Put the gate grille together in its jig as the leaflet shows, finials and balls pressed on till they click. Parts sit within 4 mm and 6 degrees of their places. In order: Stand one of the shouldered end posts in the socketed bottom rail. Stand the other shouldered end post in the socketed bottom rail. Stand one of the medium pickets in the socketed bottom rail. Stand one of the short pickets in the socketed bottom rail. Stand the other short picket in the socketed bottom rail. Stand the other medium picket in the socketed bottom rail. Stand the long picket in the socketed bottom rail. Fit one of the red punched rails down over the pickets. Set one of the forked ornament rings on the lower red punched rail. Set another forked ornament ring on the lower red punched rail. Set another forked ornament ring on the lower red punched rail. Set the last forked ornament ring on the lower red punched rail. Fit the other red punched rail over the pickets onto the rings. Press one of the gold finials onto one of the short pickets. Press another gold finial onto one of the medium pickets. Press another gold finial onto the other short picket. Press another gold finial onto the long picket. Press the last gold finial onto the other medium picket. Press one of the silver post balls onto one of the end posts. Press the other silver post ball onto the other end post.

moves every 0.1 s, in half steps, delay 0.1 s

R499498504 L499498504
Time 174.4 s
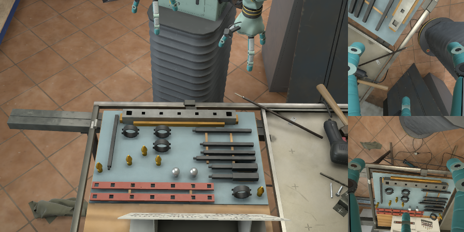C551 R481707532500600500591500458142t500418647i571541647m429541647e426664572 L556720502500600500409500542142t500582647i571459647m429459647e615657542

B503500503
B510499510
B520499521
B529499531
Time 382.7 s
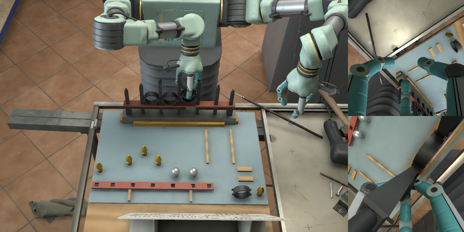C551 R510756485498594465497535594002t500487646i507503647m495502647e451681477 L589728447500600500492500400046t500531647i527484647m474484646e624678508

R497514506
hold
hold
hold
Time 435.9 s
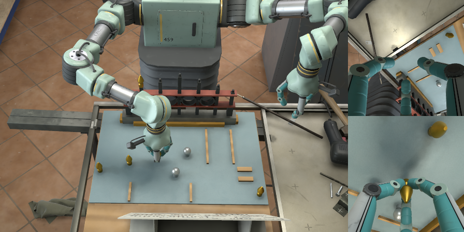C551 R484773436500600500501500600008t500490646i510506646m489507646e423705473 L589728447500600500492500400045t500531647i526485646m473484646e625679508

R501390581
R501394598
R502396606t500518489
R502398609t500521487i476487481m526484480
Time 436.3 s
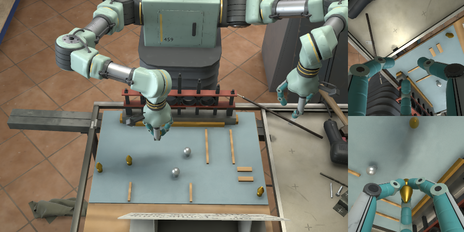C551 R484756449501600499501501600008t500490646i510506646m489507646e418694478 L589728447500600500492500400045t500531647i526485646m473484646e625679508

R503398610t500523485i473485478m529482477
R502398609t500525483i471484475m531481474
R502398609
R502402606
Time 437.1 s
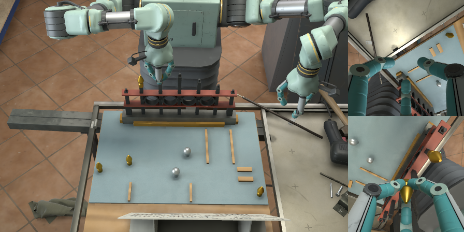C551 R486727481500600499501501600007t500490646i510506645m489507646e416676487 L589728447500600500492500400045t500531647i526485646m473484646e625679508

Rt500520488i476487482m525483480
Rt500517490i479489485m523485484
hold
hold
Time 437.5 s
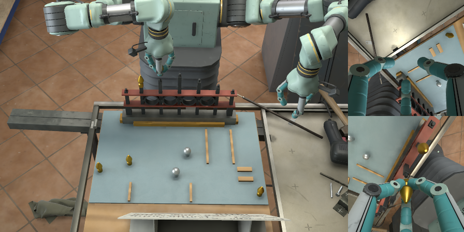C551 R486725484500600500501500600008t500490646i510506645m488507646e416675487 L589728447500600500492500400045t500531647i526485646m473484646e625679508

hold
R497502503499500499500
R496508502500500497500
R493514502500500494500
R492518500501500493500
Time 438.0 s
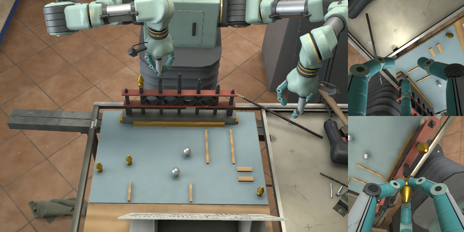C551 R486726484501600500501500600008t500490646i510506645m488507646e415676487 L589728447500600500492500400045t500531647i526485646m473484646e625679508

R494520500500500494500
R496522502
R497520503
R497518503
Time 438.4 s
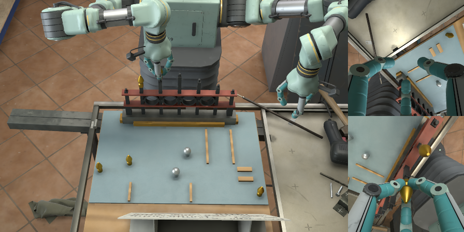C551 R485730484504600500501500600008t500490646i510506645m488507646e413680486 L589728447500600500492500400045t500531647i526485646m473484646e625679508

R499516501
R497516503
R497518503
R497518503
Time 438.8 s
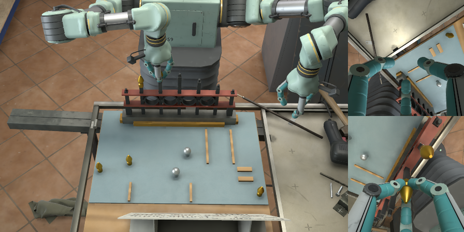C551 R485733483504600500501500600008t500490646i510506645m488507646e413681485 L589728447500600500492500400045t500531647i526485646m473484646e625679508

Rt499520488i476487482m526482480
R496514502t499522486i474486480m529481477
R496504502t500525484i471483476m532482474
R496494502
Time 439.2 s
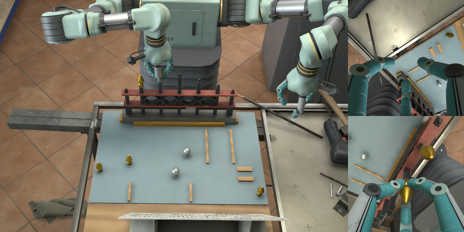C551 R485733484504600499501501600007t500490646i509506645m488507646e413681485 L589728448500600500492500400045t500531647i526485646m473484646e625679508

R497484503
R497478503m531481474
R497478506t500522486i474485479m529482477
R497484506499500499500t500525483i471483475m531481473
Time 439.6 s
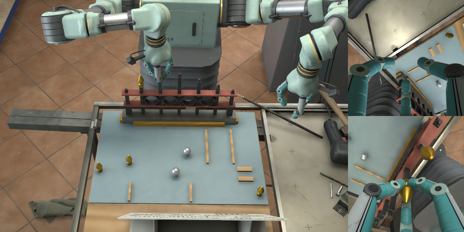C551 R485731483504600500501500600007t500490646i509506645m489507646e413680485 L589728447500600500492500400045t500531647i526485646m473484646e625679508

hold
hold
Rm531481474
hold
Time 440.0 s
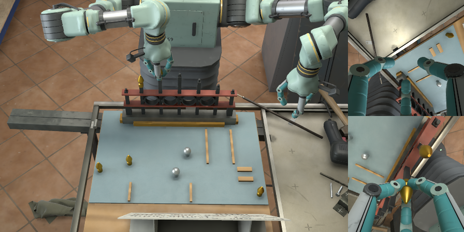C551 R485730484504600499501501600007t500490646i509506645m489507646e413680486 L589728447500600500492500400045t500531647i526485646m473484646e625679508

R499498501
R497502503
R497508503
R497512503
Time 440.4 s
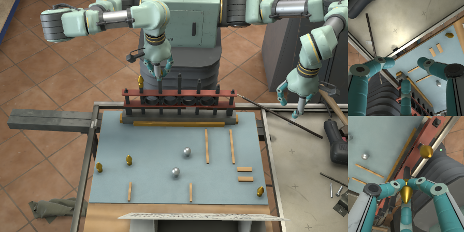C551 R485731483504600499501500600007t500490646i509506645m489507646e413680486 L589728447500600500492500400045t500531647i526485646m473484646e625679508

R497510503t500513493i484491490m517489489
Rt500499500i499500500m501500500
Rt500499500i501501500m499501500
Rt500498500i502501500m498501500
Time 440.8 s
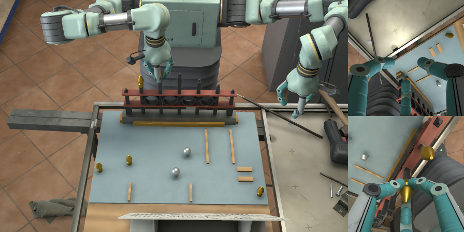C551 R485733483504600499501501600012t500488646i511507646m487508647e413681485 L589728447500600500492500400045t500531647i526485646m473484646e625679508

Rt500497499i503502499m498502499
Rt500491500i507504500m494503500
Rt500489500i509505500m492504499
Ri507504501m494503500
hold
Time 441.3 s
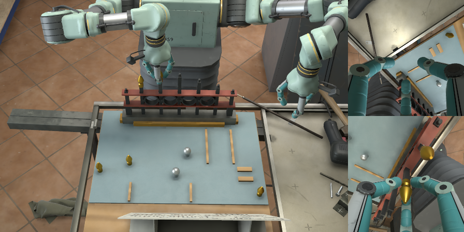C551 R485733483504600499501501600027t500479646i518511646m481511646e413681485 L589728447500600500492500400045t500531647i526485646m473484646e625679508

hold
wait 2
R497486503 L490512488t500494500i496503500m504502500
R497472503 L482530472500498500500
R494448503 L470552450t500494500m504502500
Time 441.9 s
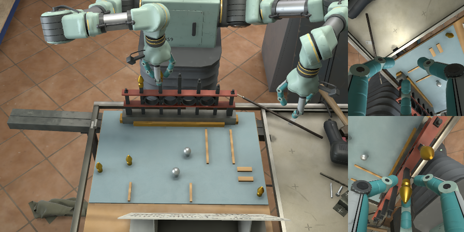C551 R485732484504600499501500600032t500476646i520512646m479512646e413680486 L589729446500600500492500400042t500528647i525486647m474485646e624680506

R486432500t500495500i505503500m495502500 L463566435500496500500i497502500m504502500
R465430500500502500500t500493500i507504500m494503500 L457578423t500495498i494503498m506504498
R438440499 L452584419500496500500t500499500i498501500m502502500
R405464499501504501500 L451586418499496499500
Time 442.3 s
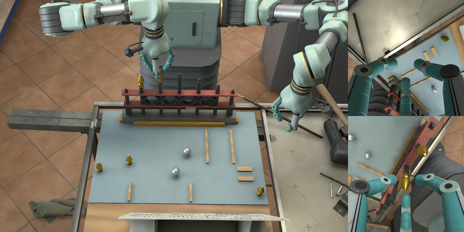C551 R482722483504600499502501600042t500471646i525515646m475514646e409675490 L583740436500600501493501400030t500523646i520489646m480488646e617685495

R380486497501504501500 L451586418497496500500
R364502496500506503500 L452586417497496500500t500501500
R360508494500506503500 L452584417499496501500
R360510494500506503500 L454584418500496500500
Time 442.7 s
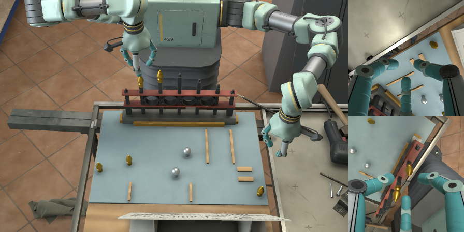C551 R464720482504600500504500600046t500469646i527516646m473515646e393677501 L576754422500600501496501400031t500524647i520488646m479488646e607693483

R360512494500506503500 L457582421499496499500
R361516496 L463572432497496500500
R363522497500506503500 L470558444
R364528496500506503500 L479534467497498500500
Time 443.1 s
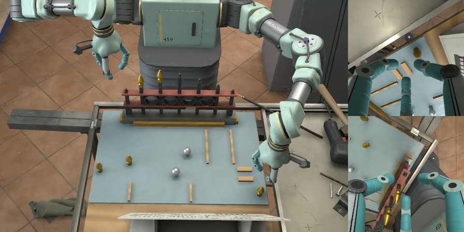C551 R441722481503600500507500600046t500469646i527516646m473515646e378683515 L569767409500600501498501400031t500524646i520488646m479488646e594702474

R367532495500506503500 L490516485
R367536495499506504500
R367536495499506504500
R370538495
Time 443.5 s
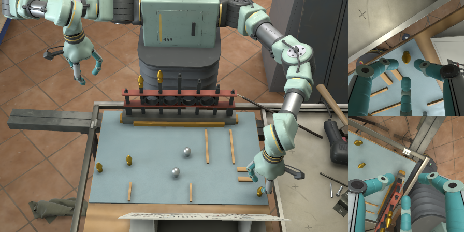C551 R420728479502600500510500599046t500469646i527516646m473515646e368691528 L567771406500600500498500400031t500524646i520488646m479488646e591704472

R374536494500506503500
R389532495
R409526497500504503500
R443516499
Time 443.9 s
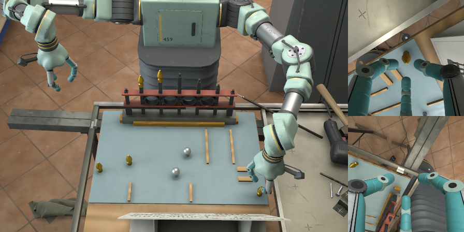C551 R400734478501600500513500599046t500469646i527516646m473515646e363697536 L566771406500600500498500400031t500524646i520488646m479488646e592704472

R472506501
hold
hold
hold
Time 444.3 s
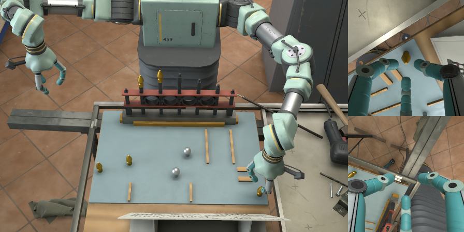C551 R394735478501600500514500599046t500469646i527516646m473515646e363698538 L566771406500600500498500400031t500524646i520488646m479488646e592704472

hold
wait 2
R506496503 L504498504
hold
hold
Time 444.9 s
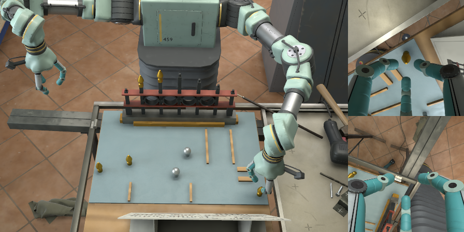C551 R394735478500600500514500599046t500469646i527516646m473515646e363698538 L567771406500600500498500400031t500524646i520488646m479488646e592704472

hold
hold
L502508504
L502518504
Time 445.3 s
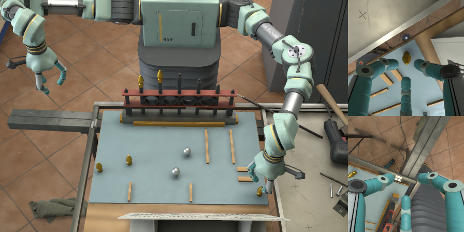C551 R394735478500600500514500599046t500469646i527516646m473515646e363698538 L567771406500600500498500400031t500524646i520488646m479488646e592704472

L502530504
L500536503
L500538503
L502540504
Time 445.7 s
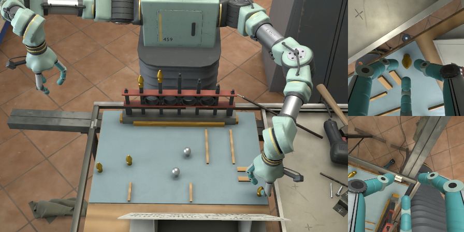C551 R394735478500600500514500599046t500469646i527516646m473515646e363698538 L567776406500600500499500400031t500524646i520488646m479488646e592707472

L503536503
L502534504
L503528503
L500522503t500496500i497502500m503502500
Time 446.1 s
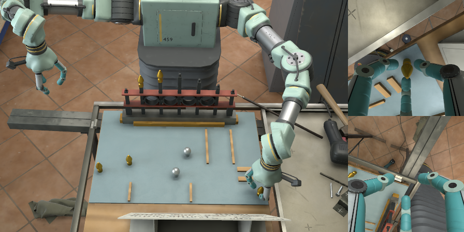C551 R394735478500600500514500599046t500469646i527516646m473515646e363698538 L567782406500600500498500400031t500524646i520488646m479488646e592711471

L500514503t500495500i496502500m504502500
L500508503i496502500m504502500
Lt500495500i496502500m504502500
Lt500495500i496502500m504502500
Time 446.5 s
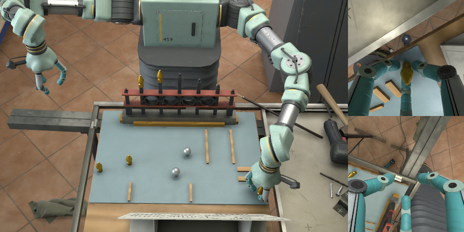C551 R394735478500600500514500599046t500469646i527516646m473515646e363698538 L567785406500600500498500400022t500519646i516490646m483491646e592712471

Li496502500m504502500
Lt500495500i496502500m504502500
Lt500495500i496503500m504502500
Lt500495500i496503500m504502500
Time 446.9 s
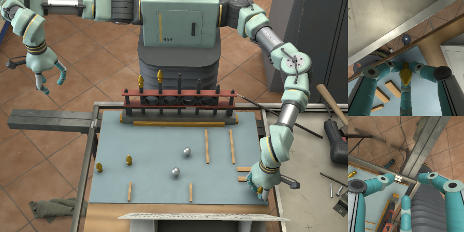C551 R394735478500600500514500599046t500469646i527516646m473515646e363698538 L567785406500600500498500400012t500514647i513492647m487493647e592712471

L503492503t500499499i499501499m501501499
L502480504t500490494i486508492m513508492
L502460504t500480487i475515481m525514481
L500436506t500473482i468519472m531518473
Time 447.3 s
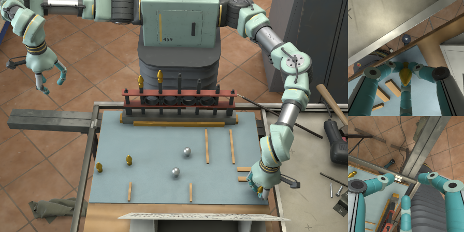C551 R394735478500600500514500599046t500469646i527516646m473515646e363698538 L567782406500600500498500400008t500512646i511494646m489494646e592711471

L496418516t500475484i469518474m530517475
L491408530
L482410554
L473418579
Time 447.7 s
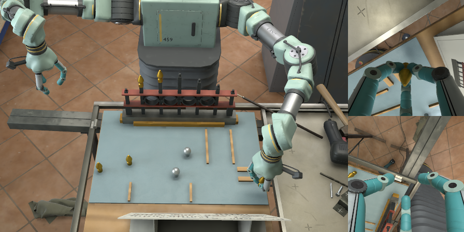C551 R394735478500600500514500599046t500469646i527516646m473515646e363698538 L565769409500600500498500400007t500511645i510494646m490494645e595702474

L463428600
L458434612501500501500
L454438616
L453438617
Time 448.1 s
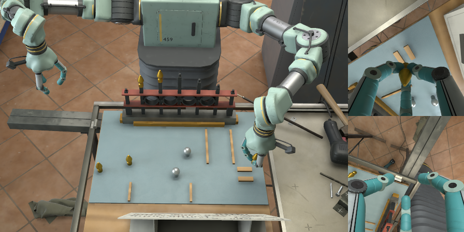C551 R394735478500600500514500599046t500469646i527516646m473515646e363698538 L559758425500600499498499400007t500511645i510494646m490494645e603694481

L453440617
L454440619
L455440617e512456528
L455440617
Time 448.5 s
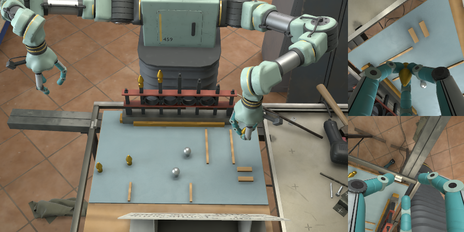C551 R394735478500600500514500599046t500469646i527516646m473515646e363698538 L551749444500600499498499400007t500511645i510494646m490494645e608687486

L454438616
L453440617
L453438617
L455440617
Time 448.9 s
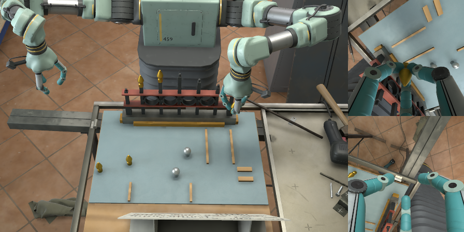C551 R394735478500600500514500599046t500469646i527516646m473515646e363698538 L543740462500600499499499400007t500511645i510494646m490494645e609680490

L458444612
L462452604
L469466586
L478482562
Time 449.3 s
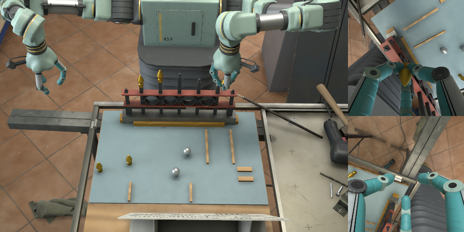C551 R394735478500600500514500599046t500469646i527516646m473515646e363698537 L537732479500600499498499400007t500511645i510494646m490494645e606675492

L487494537
L495500520
hold
hold
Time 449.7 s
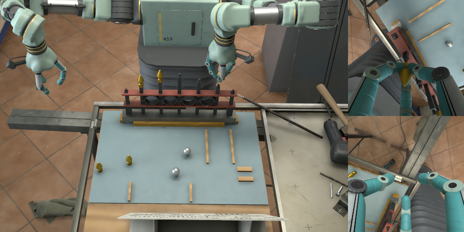C551 R394735478500600500514500599046t500469646i527516646m473515646e363698537 L535731483500600500499500400007t500511645i510494646m490494645e605674492

hold
L501504501501500499500
L501510501500500497500
L500516500500500494500
L501520501500500494500
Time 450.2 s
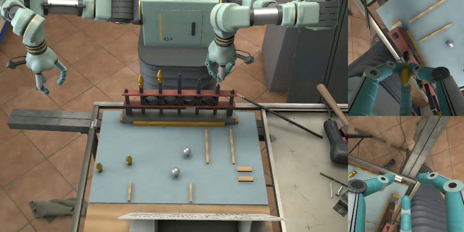C551 R394735478500600500514500599046t500469646i527516646m473515646e363698537 L535732483501600500499500400007t500511645i510494646m490494645e604674491

L501522501
L503522500
L501520501
L503518503
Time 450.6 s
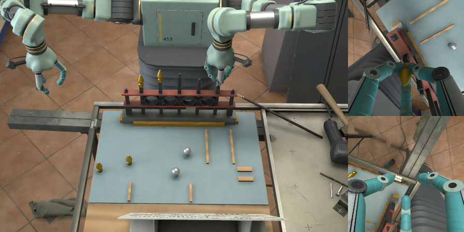C551 R394735478500600500514500599046t500469646i527516646m473515646e363698537 L535736483503600500499500400007t500511645i510494646m490494645e603676489

L503516503
L503516503
L503518503t500477485i469518473m530516476
L503518503
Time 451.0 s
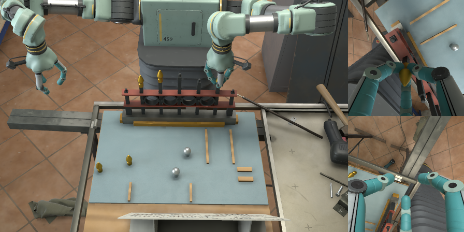C551 R394735478500600500514500599046t500469646i527516646m473515646e363698537 L535739483503600500499500400007t500511645i510494646m490494645e603677488

L503518503
Lt500476485i470517475m530517476
L504506501501500499500
L504496501
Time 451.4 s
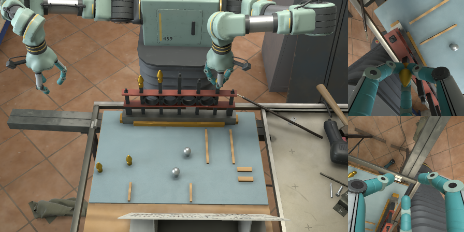C551 R394735478500600500514500599046t500469646i527516646m473515646e363698537 L535739483503600500499500400006t500510645i510494645m490494645e603677488

L503486503
L503480503
L502478504
hold
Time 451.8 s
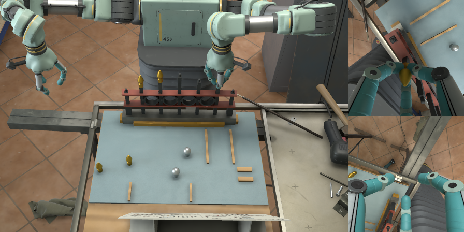C551 R394735478500600500514500599046t500469646i527516646m473515646e363698537 L535738483504600501499501400007t500511645i510494645m490494645e603676489

hold
hold
hold
hold
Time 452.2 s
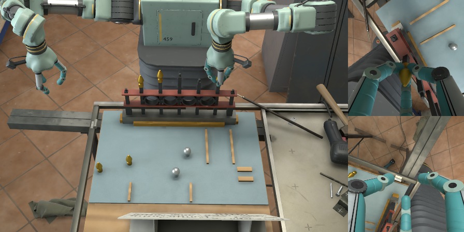C551 R394735478500600500514500599046t500469646i527516646m473515646e363698538 L535737483504600500499500400007t500511645i510494645m489494645e603676489

L503502503
L503506503
L503510503
L503512503t500482489i476514482m524513483
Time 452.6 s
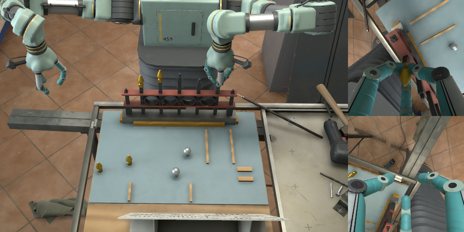C551 R394735478500600500514500599046t500469646i527516646m473515646e363698538 L535738483504600500499500400007t500511645i510494645m489494645e603676489

Lt500493496i491505495m509505495
Lt500501500i501500500m499500500
Lt500502500i502499500m498499500
Lt500503500i502499500m498498500
L501500501t500504500i503498500m497498500
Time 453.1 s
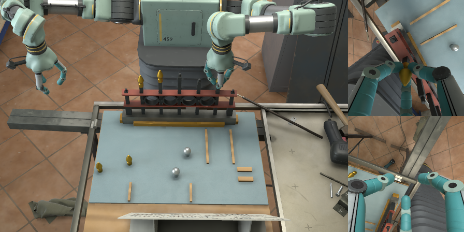C551 R394735478500600500514500599046t500469646i527516646m473515646e363698538 L535739483504600500499500400012t500513646i513492646m487493646e603677488

Lt500510500i508495500m492495500
Lt500509501m493496501
hold
Li503499501
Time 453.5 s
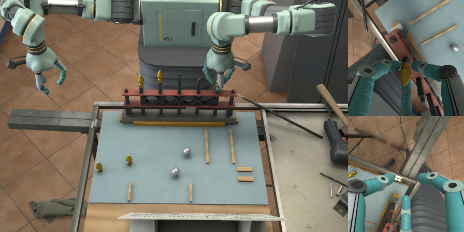C551 R394735478500600500514500599046t500469646i527516646m473515646e363698537 L535739483504600500499500400028t500522646i519488646m481489646e603677488

hold
Lm499499500
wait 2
R524508489t500504500i497498500m504498500 L503486503
R546520475500498500500 L503472503
R575536455500496500500i497498500 L504450501
